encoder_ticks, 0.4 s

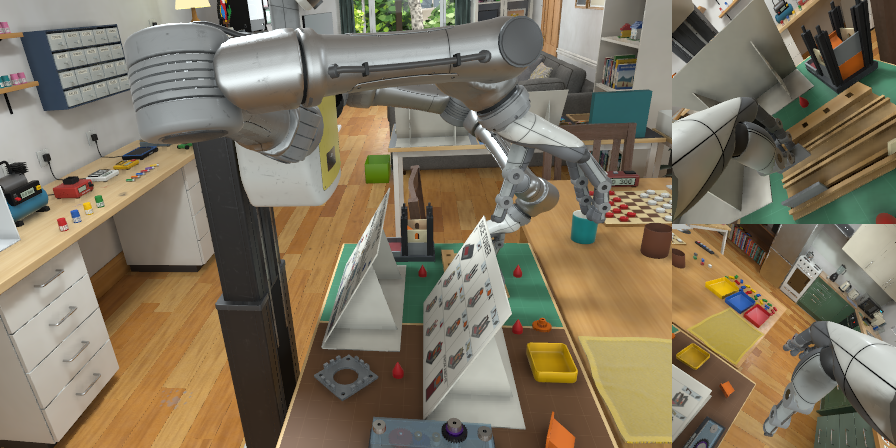R joints 65 110 -58 117 -85 55 -154, 497 -404 489, 0 0 -100, 100 8 0, 104, tips 9 -10 133, 25 112 135, 6 113 135, -11 113 131. L joints 68 39 -94 87 115 -82 -125, 497 190 90, -8 1 -100, 100 4 -8, 0, tips 17 -42 134, 26 -58 135, 7 -58 135, -11 -46 60. Torso joints 863. Base. Camera 340 -1064 769, -18 90 -40, 98 16 -8
2791,3304,1392,3384,1080,2670,296,104,9,-10,133,25,112,135,6,113,135,-11,113,131,2827,2495,976,3036,3360,1110,627,0,17,-42,134,26,-58,135,7,-58,135,-11,-46,60,863,0,0,2048

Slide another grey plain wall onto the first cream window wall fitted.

2788,3304,1388,3386,1077,2664,297,104,9,-10,133,25,112,135,7,113,135,-11,113,131,2862,2705,1004,3256,3432,1189,793,0,18,-54,130,24,-52,133,6,-54,133,-11,-45,61,866,0,0,2048
